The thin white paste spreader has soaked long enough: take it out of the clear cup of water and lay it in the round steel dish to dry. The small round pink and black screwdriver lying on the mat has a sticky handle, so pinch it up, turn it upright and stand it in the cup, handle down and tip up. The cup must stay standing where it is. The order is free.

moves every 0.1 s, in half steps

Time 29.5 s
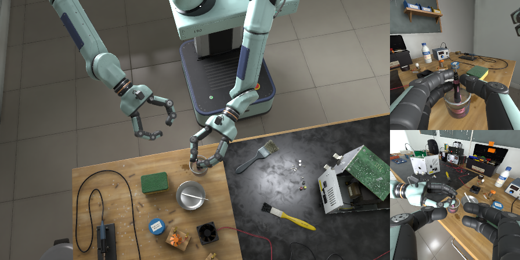C566 R455746359564553444434500425030t500473658i515526660m485525660e377676473 L482770339442519421420502560011t500521676i515489678m485485678e538684444

Lt500505500i500494500m500495500
Lt500510500i500487500m500489500
Lt500508500i500487500
Lt500504500m500494500
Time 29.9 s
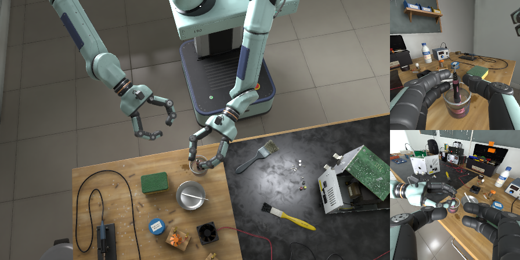C566 R455746359564553444434500425030t500473658i515526660m485525660e377676473 L482770339442519421420502560029t500529676i515479677m485477678e538684444

Lt500499500
hold
L506496506t500497500
L513490517
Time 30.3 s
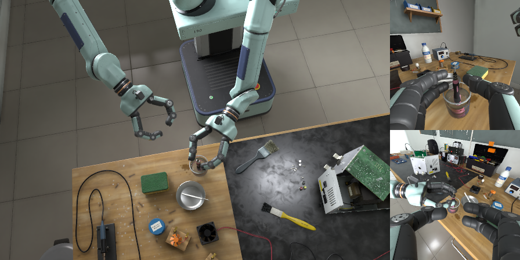C566 R455746359564553444434500425030t500473658i515526660m485525660e377676473 L483770340442519421420502560031t500528676i515475678m485475678e538684444

L522476531504500498500
L533458546510500495500
L541444556515500489500e513398547
L543436561519500485500e508388565
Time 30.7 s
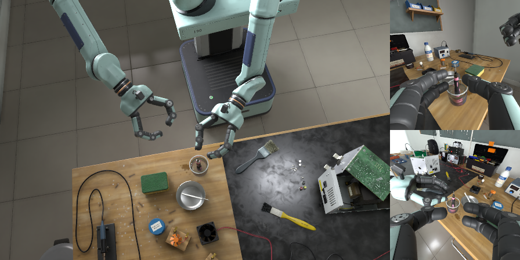C566 R456746359564553444434500425030t500473658i515526660m485525660e377676473 L489762349443526422420502560029t500527676i515475678m485475678e541669449

L541438558523500483500e520394565
L535446548521500485500
L528460532515500491500
L513482517
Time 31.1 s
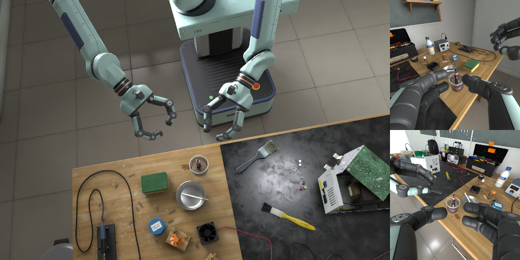C566 R456746359564553444434500425030t500473658i515526660m485525660e377676473 L497751359446542427420501560029t500527676i515475678m485475678e546651461

L502496504502500498500
L498500500
hold
hold
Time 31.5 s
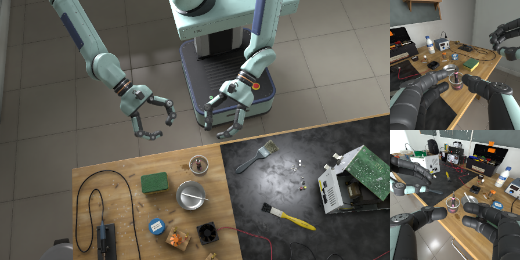C566 R455746359564553444434500425030t500473658i515526660m485525660e377676473 L497751359447543427420501560029t500527676i515475678m485475678e547650462

hold
hold
hold
hold
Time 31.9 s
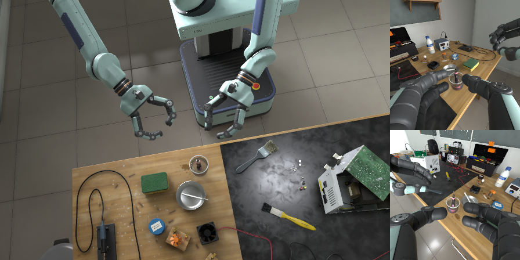C566 R455746359564553444434500425030t500473658i515526660m485525660e377676473 L497751359447543427420501560029t500527676i515475678m485475678e547650462

hold
hold
hold
hold
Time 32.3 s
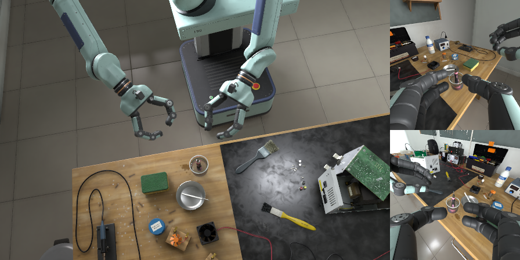C566 R455746359564553444434500425030t500473658i515526660m485525660e377676473 L497751359447543427420501560029t500527676i515475678m485475678e547650462

done
